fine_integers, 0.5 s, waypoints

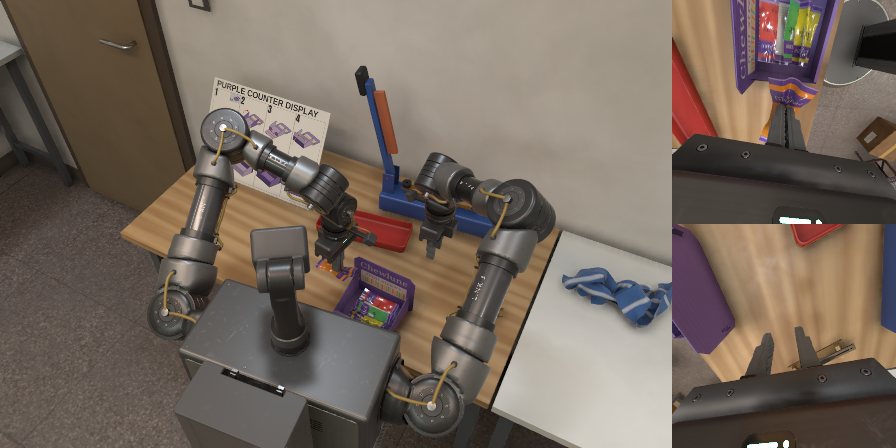R 560 -138 131, 0 0 -100, 99 -16 0, 31. L 412 66 144, 0 0 -100, -97 26 0, 2. Base. Camera -423 -307 1244, 63 28 -72, 38 -92 -3
55983,-13805,13089,-23914,-20361,-2,3052,41231,6619,14387,-19100,24935,86,157,0,0,0

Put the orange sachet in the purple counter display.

55986,-13822,13103,-23913,-20360,-14,3052,38098,-2851,11378,-20151,24083,92,280,18,0,2
